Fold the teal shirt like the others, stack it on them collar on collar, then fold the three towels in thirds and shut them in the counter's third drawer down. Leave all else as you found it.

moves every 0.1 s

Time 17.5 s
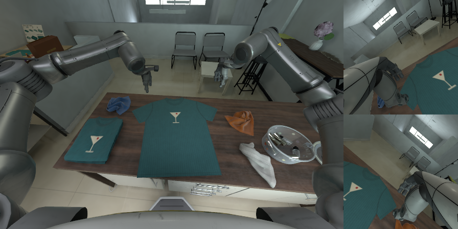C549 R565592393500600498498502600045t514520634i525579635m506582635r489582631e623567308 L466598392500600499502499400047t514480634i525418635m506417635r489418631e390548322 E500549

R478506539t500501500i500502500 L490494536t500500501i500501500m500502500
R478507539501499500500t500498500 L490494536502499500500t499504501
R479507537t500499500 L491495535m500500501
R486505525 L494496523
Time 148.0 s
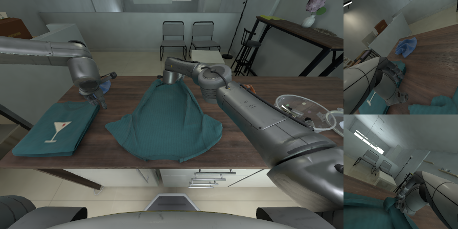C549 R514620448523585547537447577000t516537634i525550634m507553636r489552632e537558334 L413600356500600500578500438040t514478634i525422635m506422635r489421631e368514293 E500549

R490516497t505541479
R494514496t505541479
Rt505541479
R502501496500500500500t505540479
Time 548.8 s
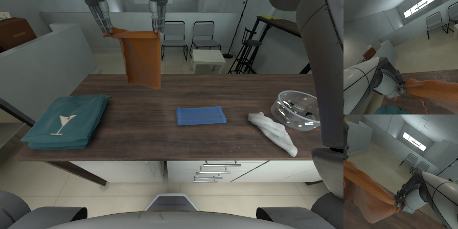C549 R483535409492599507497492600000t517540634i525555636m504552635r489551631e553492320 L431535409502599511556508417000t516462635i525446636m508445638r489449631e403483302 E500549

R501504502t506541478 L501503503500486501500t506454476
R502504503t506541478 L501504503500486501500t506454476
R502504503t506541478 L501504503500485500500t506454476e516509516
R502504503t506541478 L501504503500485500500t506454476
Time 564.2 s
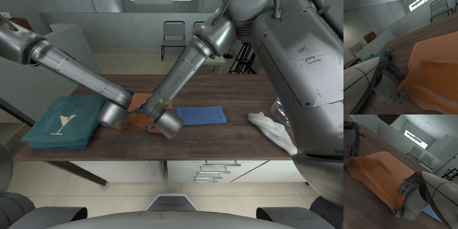C549 R489623337492599508497492600042t514522634i525580635m507580635r489580632e541506327 L437623345502599511561508421042t514479634i525420635m506420635r489420632e399509318 E500549

R501498499
hold
hold
R501499499 L501498499
R501496500 L500495499500501500500e501495498
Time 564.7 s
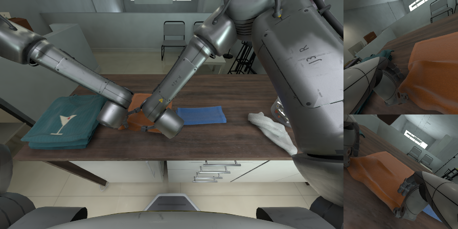C549 R489623337492599508497492600042t514522634i525580635m507580635r489580632e541506326 L437623345502599511561508421042t514479634i525420635m506420635r489419632e399509318 E500549

R502490501 L500490500500503500500
R502485501 L500485501500505500500
R502483501 L500483502500505500500
R502483502e505485493 L500483502500505500500
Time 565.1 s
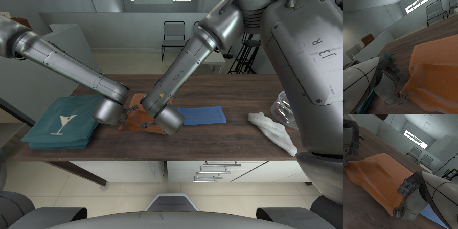C549 R490618338492599508497492600042t514522634i525580635m507580635r489580632e543501325 L437618346502599511556508417042t514479634i525420635m506420635r489419632e396504314 E500549

R502484502e505486493 L499484502500505500500e483495485
R502484502 L499484502500505500500e479499484
R501484502 L499484502500505500500e484496485
R502486501 L500486502500504500500e491494489
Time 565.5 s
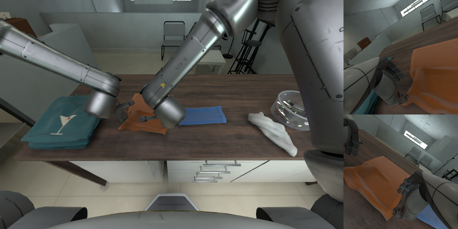C549 R490611340492599508497492600042t514522634i525580635m507580635r489580632e546495322 L436612347503599511550508414042t514479634i525420635m506420635r489419632e390501308 E500549

hold
L502497499
R501500500
hold
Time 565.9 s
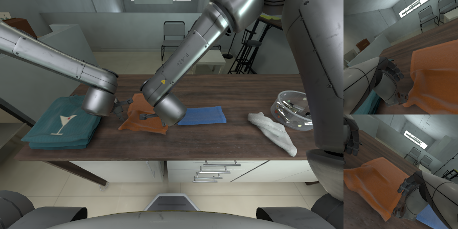C549 R490610340492599508497492600042t514522634i525580635m507580635r489580632e547494321 L436610348503599511548508413042t514479634i525420635m506420635r489419632e388500306 E500549

hold
hold
L500499500
hold
hold
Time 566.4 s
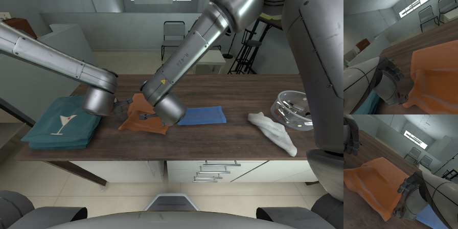C549 R490610340492599508497492600042t514522634i525580635m507580635r489580632e547494321 L436610348503599511548508413042t514479634i525420635m506420635r489419632e388500306 E500549

hold
R502500512500501499500 L501500511500507501500
R503501525 L502501523500513501500
R504502531500501499500 L501502529500515501500e488510496
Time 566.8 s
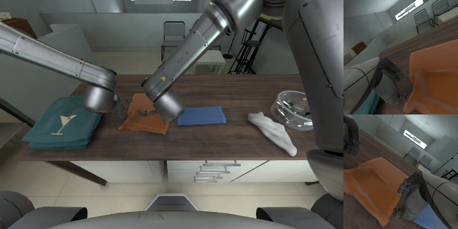C549 R491610345493599507498492600042t514522634i525580635m507580635r489580632e548495322 L436610353503599510540508409042t514479634i525420635m506420635r489419632e387500306 E500549

R504502532500501499500 L501502529500516501500e487512496
R503501531501502499500 L500501529501516501500
R504501530501502499500 L501500529501516501500
R504501530501501499500 L502500528500516501500e496510502
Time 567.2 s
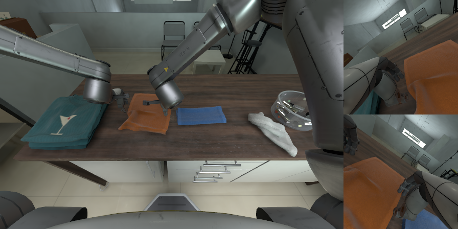C549 R492611359495600508500492600042t514522634i525580635m507580635r489580632e551497323 L437611365504600509518508402042t514479634i525420635m506420635r489419632e384503304 E500549

R505501530500501499500 L502501529500516501500e496512503
R504501531500502499500 L501501529501516501500
R503502530501502499500 L500502528501515501500e504508508
R503506524 L501505524501510501500e502513510
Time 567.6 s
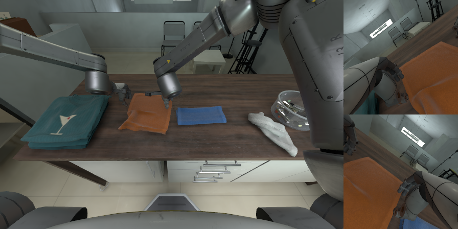C549 R493612372497600508502492600042t514522634i525580635m507580635r489580632e552501325 L437612377504600508495508400042t514479634i525420635m506420635r489419632e384506306 E500549

R503510518501501500500 L501510519e504516513
R503512516 L502512516500502500500e506515514
R502512515500501500500 L502513516e509512514
R502513515500502500500 L502513516501501499500e510512514
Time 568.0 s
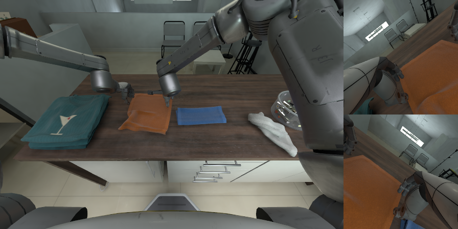C549 R494617380498600508503492600042t514522634i525580635m507580635r489580632e552507328 L437617385503600507490507401042t514479634i525420635m506420635r489419632e386511311 E500549

R503513515 L501513514501501500500
R502512509 L501512508
R501512502 L501512502
R501512498 L501511499
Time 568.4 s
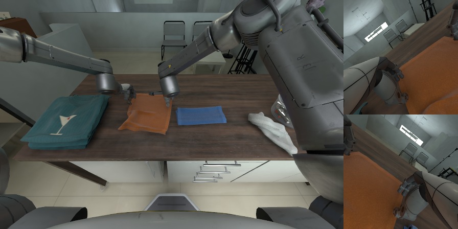C549 R495623384498600508504492600042t514522634i525580635m507580635r489580632e550512330 L437623389504600507489508401042t514479634i525420635m506420635r489419632e388516314 E500549

R501512498 L501511498
R501512499 L501512499
R501512499 L501512499
R501507499 L501507499
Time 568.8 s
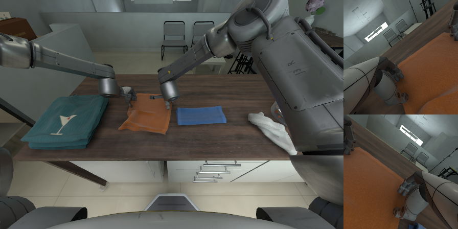C549 R495628384498600508504492600042t514522634i525580635m507580635r489580632e549516332 L437628390504600508490508401042t514479634i525420635m506420635r489419632e388520316 E500549

Lr500501500
Lt500496500i500503500m500501500r500505500
Lt500492499i499505499m500502499
Rt500500501i500499500m500499500r500498500 Lt501487498i499507499m500504499r500504500
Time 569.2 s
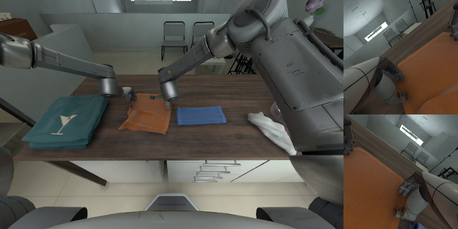C549 R495628385498600508504492600041t514522634i525580635m507580635r489580632e549517333 L437628390503600507489507401038t514476633i525423635m506421635r489423632e388520317 E500549

Rt501504500i500496500m500496500r500495500 L501504500t502475493i499513497m500508498r500502500
Rr500495500 Lt504465487i499519495m500512498r500503500
Rt501504500i500496500m500496500r500495500 Lt503470488i499518495m500511498r500504500
Rt500499500i500496500m500496500r500495500 Lt501481492i499514495m500510498r500506500
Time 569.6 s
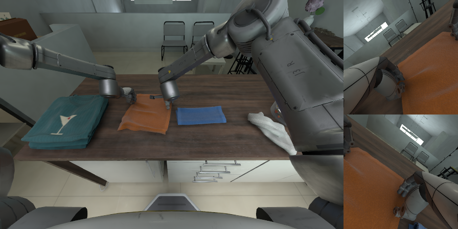C549 R495628385498600507504493600037t514523634i525576635m507576635r489575632e550516332 L437629390504600508489508401002t519450627i524435633m506431633r489427631e388521317 E500549

Ri500496500m500496500r500495500 Lt500483493i498516495m500509498r500506500
Ri500496500m500496500r500494500 Lt501482492i498518494m499509498r500506500
R501504499i500496500m500496500r500494500 Lt501481491i498519494m499509498r500505500
Ri500496500m500496500r500494500 Lt501480490i498520492m500510497r500505500
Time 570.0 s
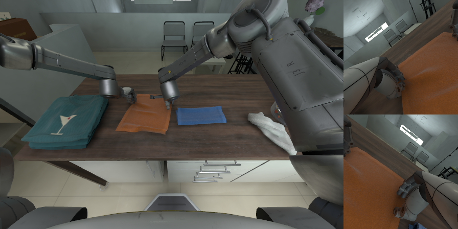C549 R495628385498600507504493600032t514522634i525571635m507571635r489568632e550516332 L437629390504600508489508401000t519449628i525435634m506434634r489434632e388521317 E500549

Ri500496500m500496500r500494500 Lt501479489i497521492m500511497r500504500
Ri500496500m500496500r500494500 Lt502478488i496522491m500511496r500503500
Ri500496500m500496500r500494500 Lt502478488m500511496r500502500
Ri500496500m500495500r500494500 Lt502477488i497523491m500511496r500502500
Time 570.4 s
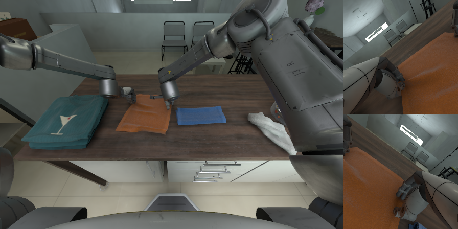C549 R495628385498600507504493600027t514523634i525566635m507566635r489560632e550516332 L437629390504600508489509401000t519449629i522435635m506436634r489439632e388521317 E500549

Ri500496500m500495500r500494500 Lt502477488m500511496
Ri500496500m500495500r500494500 Lt502476487i500523490m500511496r500502500
Ri500496500m500495500r500495499 Lt502475486i500524489m500512495r500502500
Ri500495500m500495500 Lt502475486
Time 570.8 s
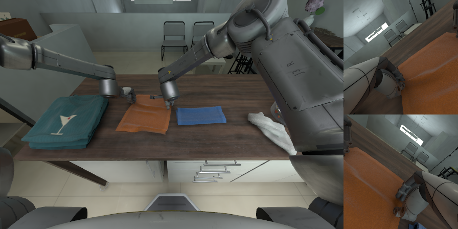C549 R495628385498600507504493600022t514523634i525561635m507560635r489553632e550516332 L437629390504600508489509401000t519449629i526436635m507437635r489441632e388521317 E500549

Ri500495500m500495500 Lt502475486i495523490
Ri500495500m500495500 Lt502474486m499513495r500501500
Ri500495500m500494500 Lt503474486i490519492
Ri500495499 Lt503474485i490520491m499514494r500502500
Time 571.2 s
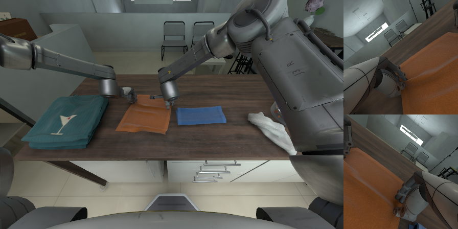C549 R495628385498600508504492600017t514522634i525555636m507555636r489552631e550516332 L437629390504600508490509401000t519449630i530439635m507437635r489442632e388521317 E500549

Rt501512499i499495498m499497499 Lt503473485i491522490
Rt503529493i497488494m499494496 Lt503473485i495524489
Rt505543485i495482490m499491494 Lt503473485i501526488m499513494
Rt505539483i494481490m499489494 Lt503473485
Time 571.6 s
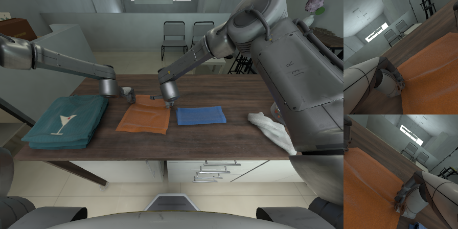C549 R494628385498600508504492600001t516533633i524550633m507551634r489552631e549517332 L437629390504600508489509401000t519449630i521436636m507438635r489444632e388521317 E500549

Rt504537483 Lt503473485
Rt504537483i494480489m498488494 Lt503473484
Rt505539482 Lt503473484
Rt505539482 Lt503473484r500501500
R501502499t505539482 L500502499t503473484
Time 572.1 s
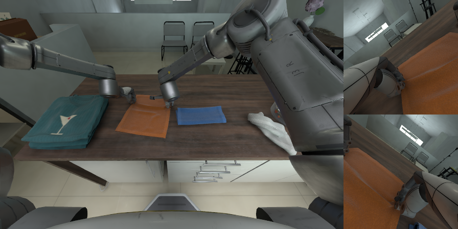C549 R495628385498600508504492600000t516534633i524549634m507551635r489552631e549517332 L437629390504600508490509401000t519449630i523436636m506437635r489444632e388521317 E500549

R501497499t505539482e497498499 L500497499t503473484
R501491499t505539482 L501491498t503473484
R501487499t505539482 L501486498t503473484
R501483498t505539481 L501482498t503473484
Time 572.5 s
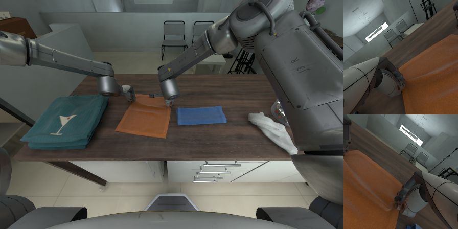C549 R495626384498600508504492600000t516535633i524550634m507552635r489552631e550513330 L437626389504600508490508401000t519449630i523436636m506438635r489445632e388518315 E500549

R501476498t505539481m498487493 L501477498t503473484
R501469498t505539481 L501470499t503473484e499485493
R501467499t505539481 L501467499t503473484e495486490
R501469499t505539482 L501469498t503473484
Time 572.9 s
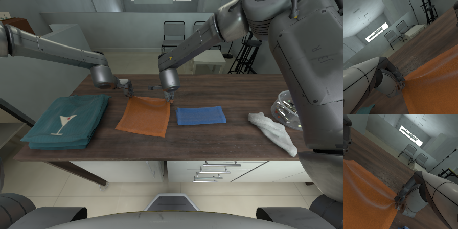C549 R495613384498600508504492600000t516535633i524550634m506551635r489552631e552506328 L437613390503600508490508401000t519449630i523436636m506438635r489445632e386512311 E500549

R501480499t505539482 L501480499t503473484
Rt505539481 Lt503473484
Rt505539481 L501500499t503473484
Rt505539481 Lt503473484
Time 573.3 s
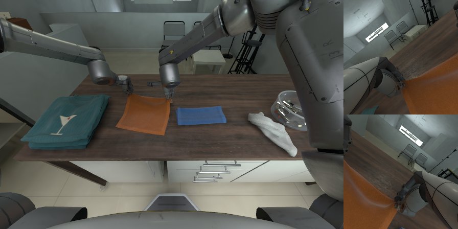C549 R495609384498600508504492600000t516535633i524550634m506552636r489552631e554503327 L437610390504600508490508401000t519449630i523436636m506438635r489445632e386509309 E500549

Rt505539481 Lt503473484
Rt505539481 Lt503473484
Rt505539481 Lt503473484
Rt505539481 Lt503473484
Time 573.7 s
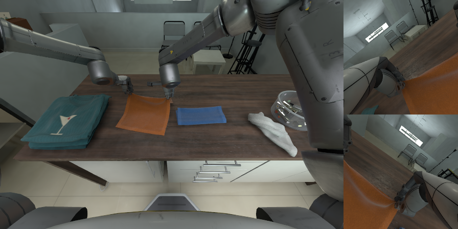C549 R495609384498600508504492600000t516535633i524550634m506552636r489552631e554503327 L437610390504600508490508401000t519449630i523436636m506438635r489445632e386509309 E500549

R501497499t505539481 L501496498t503473484
R501488498t505539481 L501488497t503473484
R501479496t505539481 L501479495t503473484
R501475495t505539481 L501475493500499500500t503473484
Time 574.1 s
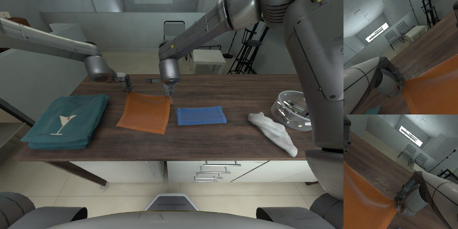C549 R495604383498600508504492600000t516535633i524550634m506552636r489552631e555500325 L437604388504600508490508401000t519449630i523436636m506438635r489445632e385506307 E500549

R501476495500499500500t505539481 L501475492t503473484
R502476496t505539481 L501476494t503473484
R502476496t505539481 L501476495t503473484e493497491
R501476496t505539481 L501476495500499500500t503473484e490501490
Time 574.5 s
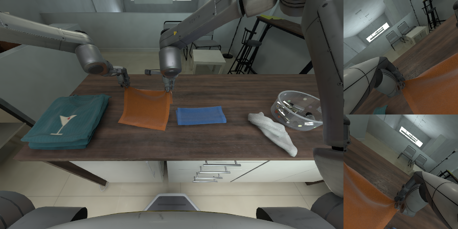C549 R495595382498600508504492600000t516535633i524550634m506552636r489552631e558494322 L437595387504600508491508401000t519449630i523436636m506438635r489445632e382503302 E500549

R500476496500499500500t505539481e506489493 L501476494t503473484e492499491
R501476497t505539481e507490493 L501476495500499500500t503473484e496495493
R503475499500499500500t505539481e508491494 L502475497t503473484e499493494
R503476500t505539481 L503476497500499500500t503473484
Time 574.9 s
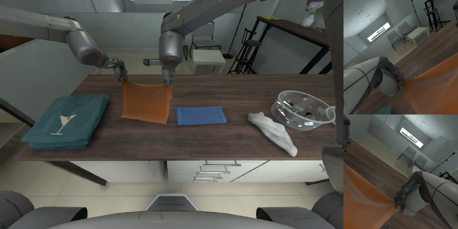C549 R495585382498600508502492600000t516535633i524550634m506552636r489552631e561489319 L437585385504600508492508401000t519449630i523436636m506438635r489445632e380500298 E500549

R503476500500499501500t505539481 L502476497t503473484
R502476499500499501500t505539481 L502476497500499500500t503473484
R502476499500498500500t505539481 L502475498500499500500t503473484
R502475499t505539481 L503475497500499500500t503473484
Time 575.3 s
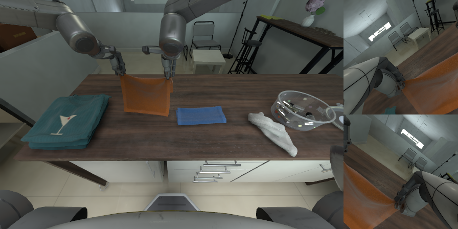C549 R495575382497600508500492600000t516535633i524550634m506552636r489552631e565486316 L438575385504600508493508401000t519449630i523436636m506438635r489445632e378498294 E500549

R504476500500499500500t505539481 L504476497t503473484
R509476501500499500500t505539481 L509475498500498500500t503473484
R514476502500498500500t505539481 L514475498t503473484e511488502
R517475502500498500500t505539481 L517475498500498500500t503473484
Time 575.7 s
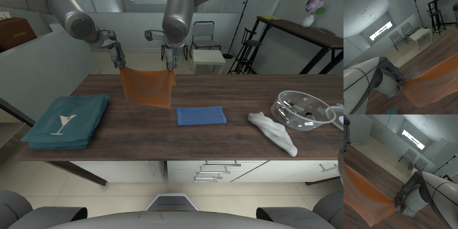C549 R499564383497600508498492600000t516535633i524550634m506552636r489552631e571483313 L441564384504600508496508400000t519449630i523436636m506438635r489445632e380494293 E500549

R518478501500498501500t505539481 L518478498500498501500t503473484
R522485501t505539481e519499494 L522485499t503473484
R526492501t505539481 L526492501t503473484
R528496501t505539481 L528495501t503473484
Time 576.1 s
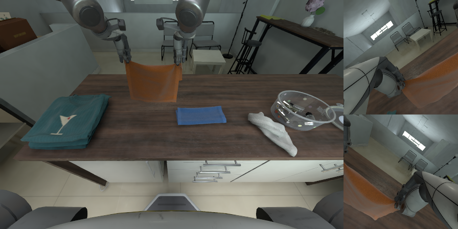C549 R508558384496600508497492600000t516535633i524550634m506552636r489552631e580481309 L450559384503600508497508400000t519449630i523436636m506438635r489445632e386489295 E500549

R529497502t505539481 L529496501t503473484
R529496501t505539481 L529495501t503473484
R530495500t505539481 L530495501t503473484e524493514
R534496500t505539481 L534497500t503473484e528493515
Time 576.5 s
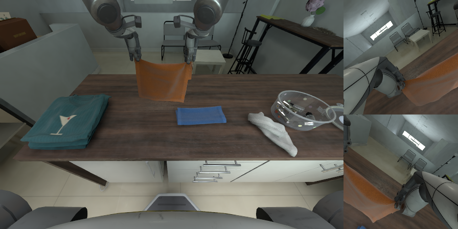C549 R521557385496600508497492600000t516535633i524550634m506552635r489552631e590483306 L463557385503600508497508400000t519449630i523436636m506438635r489445632e395486300 E500549

R538498500t505539481 L539499500t503473484e531494517
R541500500t505539481 L541499500t503473484e532496517
R541500501t505539481 L541499500t503473484e533496516
R541499501t505539481 L540499500t503473484e533498515
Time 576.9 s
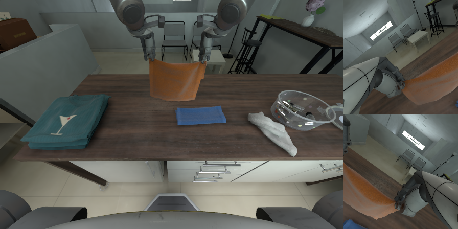C549 R537557386496600508497492600000t516535633i524550634m506552635r489552631e602485301 L480557386503600508497508400000t519449630i523436636m506438635r489445632e407483306 E500549

R540499500500500499500t505539481 L540499500t503473484e534499515
R539499500t505539481 L539499500t503473484e534500514
R539499500t505539481 L539499500t503473484e534501513
R539499500t505539481 L539499500t503473484e534503512
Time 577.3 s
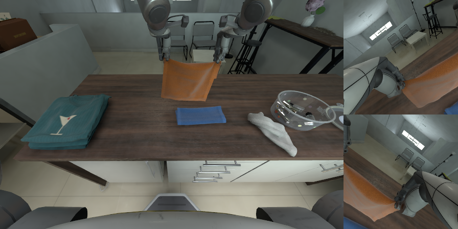C549 R554557386497600508497492600000t516535633i524550634m506552635r489552631e614490295 L496557386503600508497508400000t519449630i523436636m506438635r489445632e422483311 E500549

R536499500t505539481 L536499500t503473484e532504510
R527499500t505539481 L527500499501499499500t503473484
R519500500500499500500t505539481 L518501498t503473484
R514501500t505539481 L514501497500499499500t503473484
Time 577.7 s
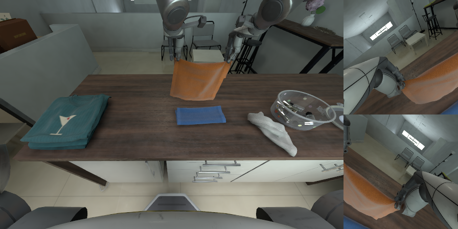C549 R566557387497600508496492600000t516535633i524550634m506552635r489552631e621494290 L507558386503600508498508400000t519449630i523436636m506437635r489445632e432483314 E500549

R513501501500499500500t505539481 L514501497t503473484
R514500501500498500500t505539481 L515501497500499500500t503473484
R513500500t505539481 L513500498501498500500t503473484
R508500499t505539481 L508500498t503473484
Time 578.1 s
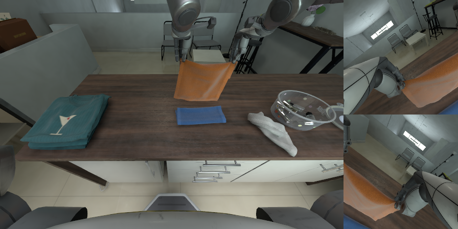C549 R572558387496600508494492599000t516535633i524550634m506551635r489552631e625497288 L514558386503600508501508400000t519449630i523436636m506437635r489445632e438483314 E500549

Rt505539481 L501499498t503473484
Rt505539481 Lt503473484
Rt505539481 Lt503473484
Rt505539481 Lt503473484
